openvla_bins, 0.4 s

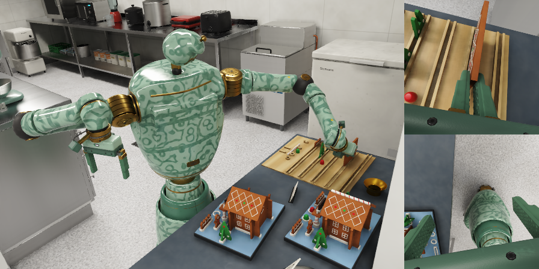R -284 113 1018, 9 88 46, -92 -11 37, 110. L 620 81 1432, 54 34 77, 73 26 -63, 7. Base. Camera 871, -9 -88 -47

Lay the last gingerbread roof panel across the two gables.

128 128 128 128 128 128 255 124 89 107 128 128 128 11 128 128 128
